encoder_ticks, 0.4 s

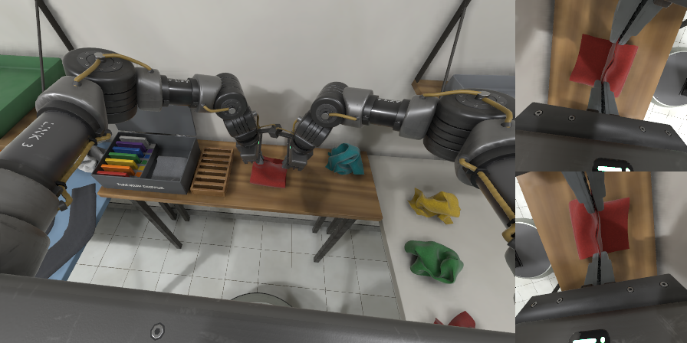R joints 81 13 -100 81 -60 -10 64, 582 -41 88, 16 24 -96, 99 1 17, 2. L joints 86 12 -110 81 -53 -4 67, 591 46 90, 16 -25 -96, -99 0 -16, 3. Torso joints 794. Base. Head 6 54. Camera 123 7 680, 58 6 -81, 10 -99 0
2971,2197,913,2972,1364,1934,2777,2,3030,2186,801,2967,1450,2006,2815,3,794,0,0,2048,2113,2668

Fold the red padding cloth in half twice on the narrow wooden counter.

2953,2151,896,2814,1387,2002,2687,1,3005,2141,784,2816,1466,2078,2738,1,794,0,0,2048,2113,2668
